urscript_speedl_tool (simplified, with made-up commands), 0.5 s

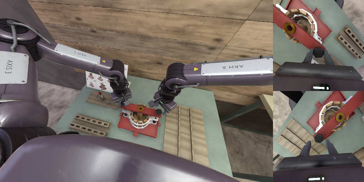R 142 528 245, 0 100 0, -58 0 82, 52. L -87 569 305, 0 100 0, -93 0 -36, 36. Base. Camera 798, 0 82 58, 100 0 0

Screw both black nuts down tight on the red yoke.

right: speedl(in_tool([0.000, 0.002, 0.073, -0.02, 0.01, -0.02]), a=5)
right: rq_move(135)
left: speedl(in_tool([0.003, -0.001, -0.007, 0.00, 0.00, -0.49]), a=5)
left: rq_move(148)
set_base([0.000, 0.000, 0.000])
